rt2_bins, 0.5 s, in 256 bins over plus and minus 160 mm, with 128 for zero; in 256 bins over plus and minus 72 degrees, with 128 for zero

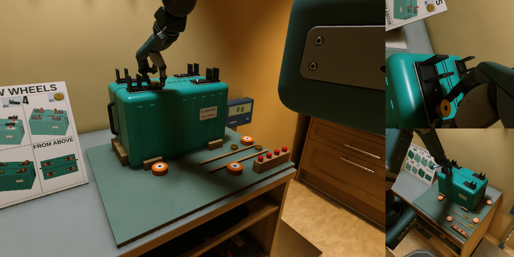R 613 2 265, 9 -25 -96, 94 34 0, 19, tips 16 24 124, 15 72 125, 6 43 74. Base. Camera 57 334 399, 69 -60 -41, -65 -76 1

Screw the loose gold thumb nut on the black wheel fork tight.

0 128 128 128 128 128 128 255 128 137 127 129 118 126 128 128 126 128 128 128
